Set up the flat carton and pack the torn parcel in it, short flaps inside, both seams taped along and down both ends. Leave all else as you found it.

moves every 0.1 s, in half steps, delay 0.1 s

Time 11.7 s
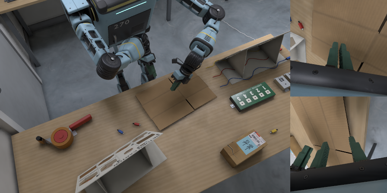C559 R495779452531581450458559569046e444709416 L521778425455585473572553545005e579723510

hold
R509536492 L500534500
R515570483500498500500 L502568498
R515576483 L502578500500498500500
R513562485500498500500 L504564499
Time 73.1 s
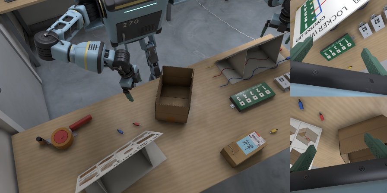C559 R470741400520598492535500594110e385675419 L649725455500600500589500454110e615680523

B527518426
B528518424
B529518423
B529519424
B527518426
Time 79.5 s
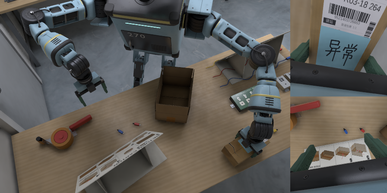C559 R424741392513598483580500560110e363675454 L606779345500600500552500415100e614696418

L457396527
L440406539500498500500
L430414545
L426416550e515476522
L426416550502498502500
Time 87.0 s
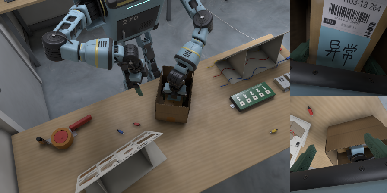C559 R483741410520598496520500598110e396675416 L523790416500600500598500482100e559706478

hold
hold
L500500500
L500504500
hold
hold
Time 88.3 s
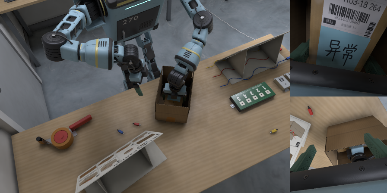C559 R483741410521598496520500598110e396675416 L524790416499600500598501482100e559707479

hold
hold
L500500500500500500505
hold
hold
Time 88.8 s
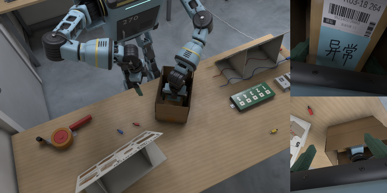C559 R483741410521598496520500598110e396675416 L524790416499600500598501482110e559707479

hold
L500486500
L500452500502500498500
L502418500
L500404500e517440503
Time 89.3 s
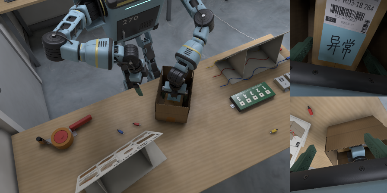C559 R483741410521598496520500598110e396675416 L524783416500600500598500482110e560704479

L496410501e513442503
L486420503e504452501
L476436505
L464450505
L475468505
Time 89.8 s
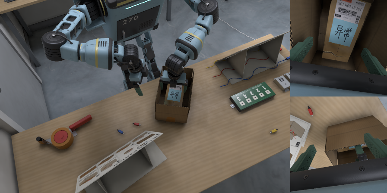C559 R483741410521598496520500598110e396675416 L520762417500600500598500482110e562690479

L516482497
L555490489
L571496488
L558482492500500500496
L524444505498500500500e522462516
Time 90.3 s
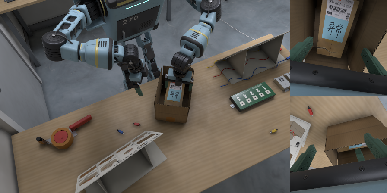C559 R483741410521598496520500598110e396675416 L529758415500600500598500482110e565689481

L497424527494500501472
L495446556488500500500
L504480579484498503464
L508492588480500504500
R515502493501500504500 L506494591480500504464e570480574
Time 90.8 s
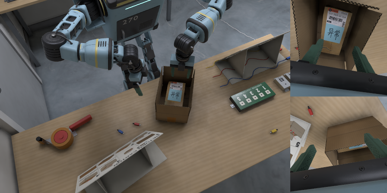C559 R483741410521598496520500598110e396675416 L530745428498599490598500482059e577679490

R545504479502500510500 L506492591482500504500e565482577
R572506465503498516500 L506492591482500504466e556490574
R584508461504498518500 L508496590483500506500e552496577
R584508463504498518500 L507496576485500505500
R580506461502498518500 L502496540
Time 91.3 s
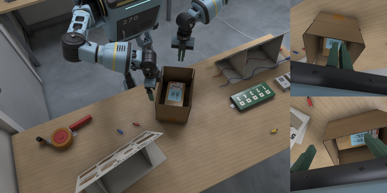C559 R499742402509600499519499598110e415675414 L532743453495596472598500482005e594676511

R567506466501498516500
R537504480
hold
hold
L498500502
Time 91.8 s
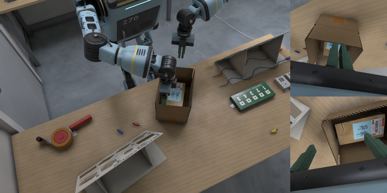C559 R510743397500600500518500598110e436678417 L532743455494595470598500482005e597676515

hold
hold
R500500502 L502502500
hold
hold
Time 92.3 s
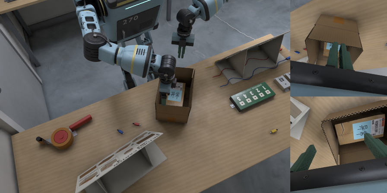C559 R510743397500600500518500598110e436678417 L532743456494595470598500482005e597676515

hold
R509544502 L498546492490498502500
R515584505500498500500e527538501 L493586485480498502500
R517582513e523536502 L490582482482498504500
R513544516 L491548473486498503500
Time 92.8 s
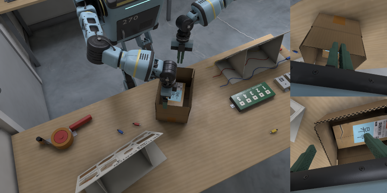C559 R513756399500600500517500599110e439684417 L531756453493592461599500484005e598685513

R504522520 L491524467490500502500
R502508518 L492510459488500502500
R502502520 L492510453484500503500
R505504525 L492516453482500502500e491520484
R507508533 L493524455482500502500
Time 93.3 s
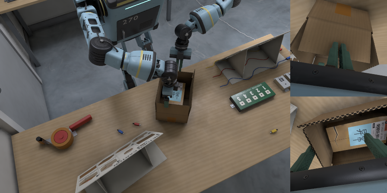C559 R514759404500600500517500599110e440685417 L529761443492587451599500484005e596690510

R506512540 L494530458480500504500
R506518542502498500500 L493534467480500504500
R508522537 L495536476482500504500
R506524531 L497536484482500504500
R506526529 L496536491482500504500
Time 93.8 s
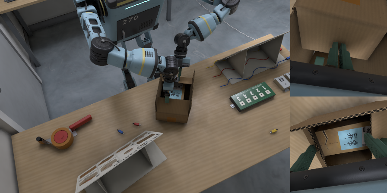C559 R515763412500600499517501599110e441686417 L528768434490577437599500484006e595700508

R507530525 L497532496486500503500
R506532521 L498528500490502502500
R504534518e509512502 L500520502495502503500
R503534514 L500510502498500502500
R502536510
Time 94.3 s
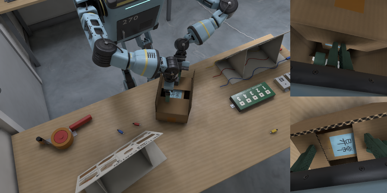C559 R516771418500600499517501599110e443689418 L528774433488569428599500483005e595711512

R501534506
R500522502 L500504502
hold
hold
hold
L513468524517502505500e516442507
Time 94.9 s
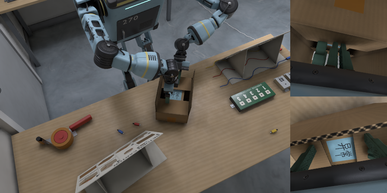C559 R516776419500600499517501599110e444692418 L528774433488569428599500484005e595711512

L527432543533506510500e531392524
L532418547535508513500e530382537
L530428545533508514500e520396539
L532434536533506512500e514418538
L543442522533506512500e512458538
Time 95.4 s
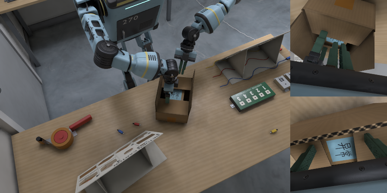C559 R516775419500600500516500599110e444692418 L534759442479582446597512480005e601689519

L551450510533506512500e513492534
L565464497535508511500e507508515
L580476480537508513500
L572494461537508513500
L549520449537508511500
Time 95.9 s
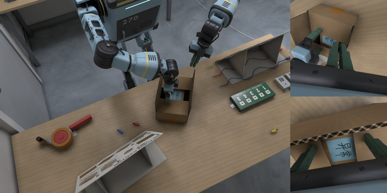C559 R516775419500600500516500599110e444692418 L552747442466591479593531481005e601686521

L522542447535508509500
L501550447530506506500
L482544461523504503500
L466526484511500504500
L457514501503500505500e489504488
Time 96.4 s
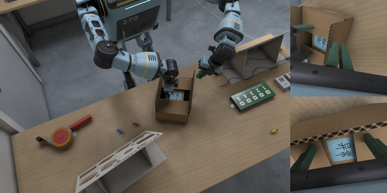C559 R516775419500600500516500599110e444692418 L553757430458590507589543486005e590694501

L453512508502500508500
L449520508502500510500
L450530506502500512500
L458540504502500512500
L468544502500498512500
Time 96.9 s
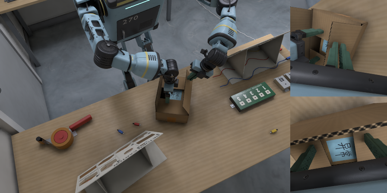C559 R516775419500600500516500599110e444692418 L542761432451587508586550487006e589697500

L478544502500498510500
L492540502502500510500
R500482498500500500500 L502538500502500510500
R497432495499500496500 L508544498502498508500
R494394489500498490500e459436490 L512540498501498504500
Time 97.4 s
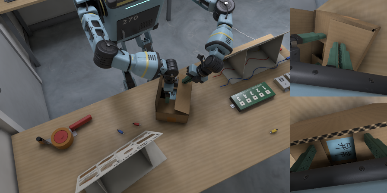C559 R516772419501600500516500599110e442689417 L537770432440580509579561488004e587707499

R489384488500498488500 L512526500
R473402485500500488495 L508514500500500498500
R449430480499500484500
R428458476498500480494
R413488473498500478500e372496491
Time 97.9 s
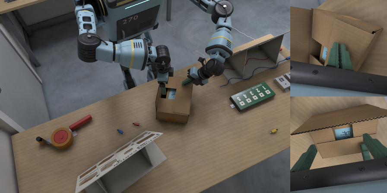C559 R509748415513599498516500599105e427677415 L537773432438578509577563488004e586709499

R425522472498500478500e385514497
R458558474497500484500e432536497 Le502496498
R496568478498500488500e481542496
R523544485 L508512500
R541520490499500494500
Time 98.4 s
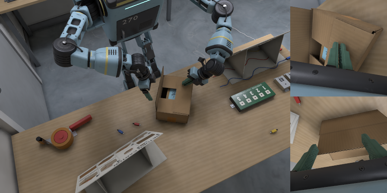C559 R494755409530595495515500599099e404683413 L537773432438578509577562488004e586708499

R549514492500500492500
R551516492500500488500
R553522491497500486500
R547530492497500486500
R542538494497500486500
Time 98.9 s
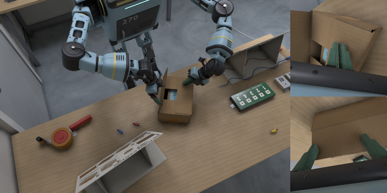C559 R507761406539592494515500599099e413689412 L538773432439578509578562488005e586708499

R531544494498500488500e516528499
R520548496500500488500e508528498
R510548498500502488500
R500546500500502490500
R494540501501500494500 L500512502501500496517
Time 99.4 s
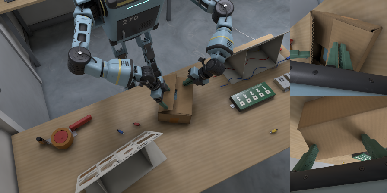C559 R514769405549587492515501599098e415695412 L538773432439578509578562488004e586708499

R492528502502500498500 L495510503500500490500
L493510504499500484529
R494514499 L493512504498500480500
L495514503498500478525
L491514504499500476500
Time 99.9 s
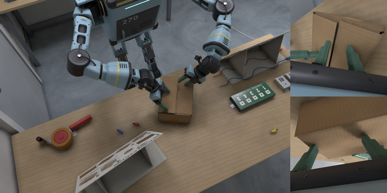C559 R514773405554584492515501599099e413698412 L534771432447584507583554487043e586703498

L495520505498500472523
L491520506496500468500
L495526505497500464517
L493528506496500462500e467462468
L497532505496500458500
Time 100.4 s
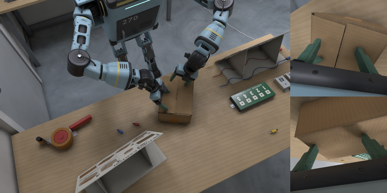C559 R514773405554584492514501599098e413698412 L529771433468595504594532485084e583695494

L499534504495500456500
L501530504497500466500
L501522504499500484500
hold
hold
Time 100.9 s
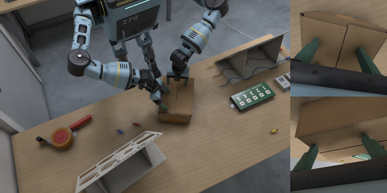C559 R514773405553584492514501599098e413698412 L528774433501600499599499485085e573687486

hold
hold
L501508504
L503502504
L512502500502498500500
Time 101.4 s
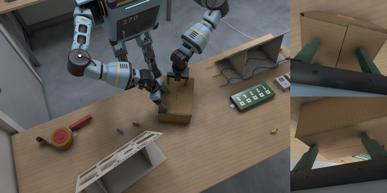C559 R514773405553584492514501599098e413698412 L528774433500600499599500485085e574687486

R490504500 L521504494502496500500
R464482501 L519512492
R431464500503498504496 L511520496
R408466490501492504500 L506522499
R394492483500484508495e411480514
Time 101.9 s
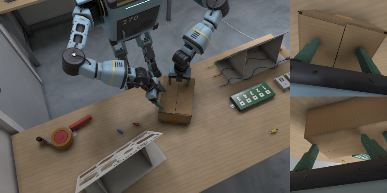C559 R504768405552585493513500599095e400694413 L530774432500600500599500486085e574688487

R389508476500480510500e412486520
R388510472498480511496e413494524
R386512472498480509500e414500530
R387512474500480510495
R390508471500480508500
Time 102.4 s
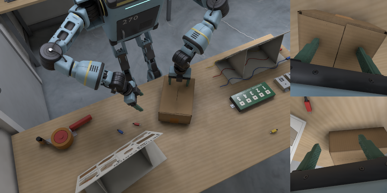C559 R473769399546589499495503600081e377693420 L530774432500600500599500486085e574688487

R389512474498480511496
R388512472498480511500
R388510472498480509496e448500535
R388510472498480509500e454498534
R390510469498480511495e460502533
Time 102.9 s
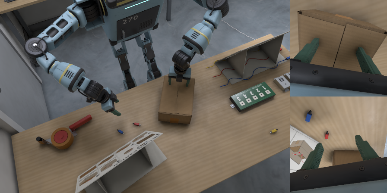C559 R442772392537593505477504597073e361694431 L530774432500600500599500486085e574688487

R390510469498480511500e465504530
R388510472500480508496e471502526
R386512472498480509500
R388510470498480511496
R388512472498480511500
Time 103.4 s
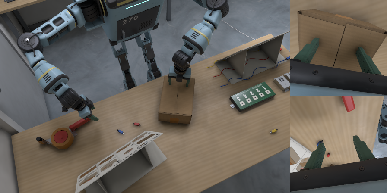C559 R410774385528596510459503591060e353695438 L530774432500600500599500486085e574688487

R390510469498480509495
R388510470498480511500
R394508470498482511500
R435506483499488506500
R480504492498496502500
